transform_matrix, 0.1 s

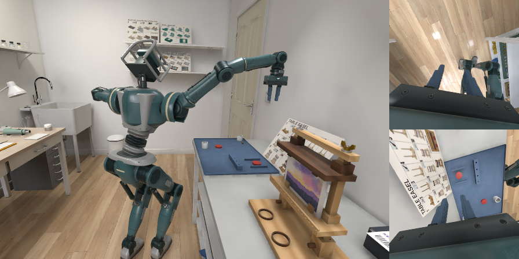R 294 -681 399, 0 1 -100, -55 83 1, 30. L 327 331 168, 0 0 -100, 0 -100 0, 46. Base. Camera -842 -817 514, 85 46 -28, 48 -88 3
right matrix: -0.834 -0.552 0.004 0.294 -0.552 0.834 0.010 -0.681 -0.009 0.006 -1.000 0.399; gripper: 0.030
left matrix: 1.000 -0.004 -0.005 0.327 -0.004 -1.000 0.001 0.331 -0.005 -0.001 -1.000 0.168; gripper: 0.046
base: 0.000 0.000 0.000

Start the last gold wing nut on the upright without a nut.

right matrix: -0.833 -0.553 -0.001 0.298 -0.553 0.833 0.006 -0.678 -0.003 0.006 -1.000 0.400
left matrix: 1.000 -0.004 -0.009 0.329 -0.004 -1.000 -0.002 0.333 -0.009 0.002 -1.000 0.166
base: 0.037 0.022 0.046
